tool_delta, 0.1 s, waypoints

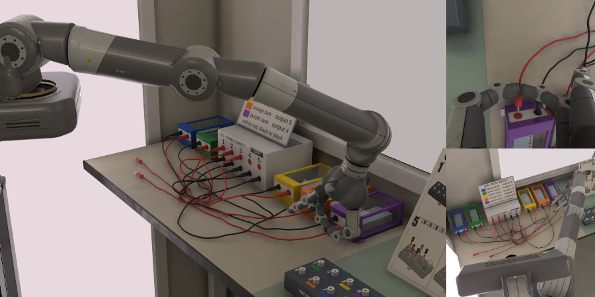R 239 767 1411, -26 95 15, -53 -28 80, 0, tips 0 -13 158, 30 102 174, 0 8 160, -30 95 176. Base. Camera 1590, -1 36 93, 100 1 0

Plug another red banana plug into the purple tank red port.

R498500503500501497500t500505497i500507495m500491495r500500500 B500500500
